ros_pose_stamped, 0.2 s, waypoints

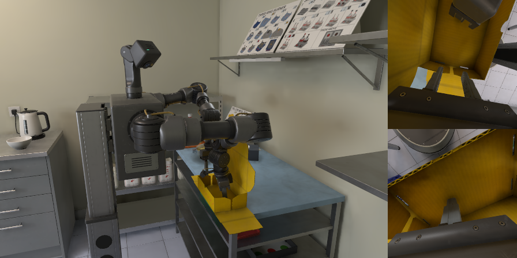R 427 -44 865, 18 6 -98, 22 97 10, 0. L 420 104 930, 0 -14 -99, -100 2 -1, 45. Base. Camera -37 -1055 1479, 29 92 -25, 95 -30 -1
right_pose: {position: {x: 0.4272, y: -0.0440, z: 0.8649}, orientation: {x: 0.116, y: 0.989, z: 0.042, w: 0.086}}
right_gripper: {position: 0.0000}
left_pose: {position: {x: 0.4198, y: 0.1039, z: 0.9302}, orientation: {x: 0.698, y: -0.713, z: 0.050, w: 0.047}}
left_gripper: {position: 0.0446}
base: {forward: 0.0000, left: 0.0000, turn_left: 0.000}

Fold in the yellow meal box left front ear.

right_pose: {position: {x: 0.4274, y: -0.0440, z: 0.8531}, orientation: {x: 0.117, y: 0.989, z: 0.042, w: 0.083}}
right_gripper: {position: 0.0002}
left_pose: {position: {x: 0.4209, y: 0.1043, z: 0.9201}, orientation: {x: 0.698, y: -0.713, z: 0.047, w: 0.049}}
left_gripper: {position: 0.0460}
